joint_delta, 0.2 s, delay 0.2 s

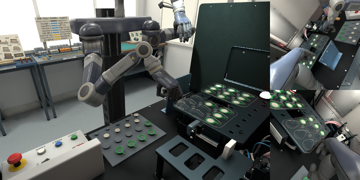R joints 25 61 -53 101 41 -95 27, 524 -74 967, 1 1 -100, 93 36 1, 19, tips 17 23 106, 17 71 107, 6 43 74, -10 40 66, -21 39 59. L joints 75 103 -28 116 117 -103 31, 310 212 1175, 0 0 -100, -89 46 0, 96, tips 15 12 123, 21 -106 124, 4 -106 125, -13 -107 122, -28 -104 102. Torso joints 520. Base. Camera 937 -563 1323, -72 54 -44, 60 80 0

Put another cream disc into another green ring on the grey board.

R634363431682432452512501t500500500i500500500m500500500l500500500 L500501500499500500500500 B500500500
